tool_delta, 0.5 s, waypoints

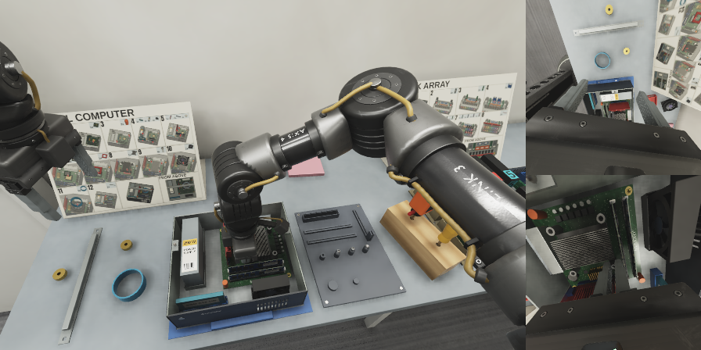R -43 595 287, 0 100 -4, 17 -4 -98, 8. L -330 343 283, 0 100 0, 18 0 98, 87. Base. Head -3 47. Camera 649, 0 73 68, 100 0 0

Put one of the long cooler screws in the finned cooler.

R500499501501500500515 L500500500 B500500500 E501500
